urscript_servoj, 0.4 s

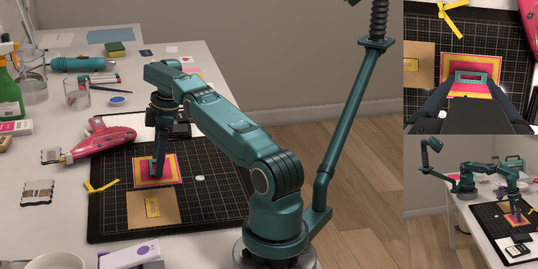R joints 21 73 21 9 82 -66, 406 -158 785, 13 12 -98, 70 -72 0, 74. Camera -383 700 1442, 54 -71 -45, -80 -59 -3
servoj([0.3641, 1.2742, 0.3622, 0.1620, 1.4309, -1.1518])
rq_move(21)

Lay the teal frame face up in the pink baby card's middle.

servoj([0.3605, 1.2480, 0.4365, 0.1629, 1.3829, -1.1561])
rq_move(48)
